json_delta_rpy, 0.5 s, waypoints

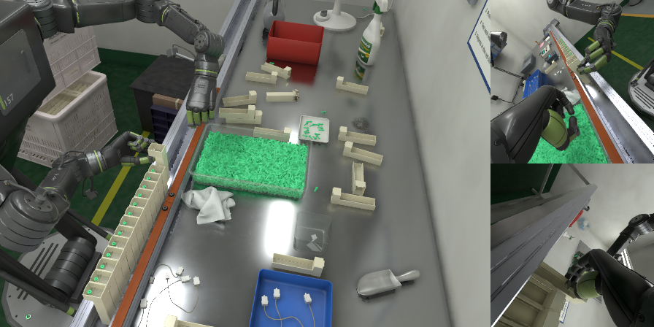R 426 14 127, 100 4 4, -3 100 -2, 0, tips 15 41 124, 23 54 125, 6 53 125, -10 43 56, -22 42 51. L 498 145 142, 1 0 -100, 0 100 0, 0, tips 18 -37 106, 19 -55 108, 6 -44 66, -10 -42 59, -21 -41 53. Base. Camera 762 -732 870, -10 71 -69, 98 18 4

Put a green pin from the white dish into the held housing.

{"right": {"position": {"x": -0.2, "y": -2.2, "z": -37.1}, "rotation": {"roll": 0.1, "pitch": 0.1, "yaw": 0.4}, "thumb": {"thumb_x": 0.0, "thumb_y": 11.0, "thumb_z": -4.0}, "index": {"index_x": -1.1, "index_y": -6.4, "index_z": -2.7}, "middle": {"middle_x": 0.0, "middle_y": -7.0, "middle_z": -3.0}, "ring": {"ring_x": -0.4, "ring_y": -0.5, "ring_z": -0.2}, "little": {"little_x": 0.7, "little_y": -0.8, "little_z": 0.7}}, "left": {"position": {"x": -0.2, "y": 0.5, "z": 0.2}, "thumb": {"thumb_x": 0.4, "thumb_y": -2.3, "thumb_z": -0.9}, "index": {"index_x": 0.3, "index_y": 2.1, "index_z": -1.6}, "middle": {"middle_x": 0.0, "middle_y": 0.0, "middle_z": 0.4}, "ring": {"ring_x": -0.3, "ring_y": -0.3, "ring_z": -0.3}, "little": {"little_x": 0.5, "little_y": 0.1, "little_z": 0.0}}, "base": {"forward": 0.1, "left": 0.2, "turn_left": 0.0}}
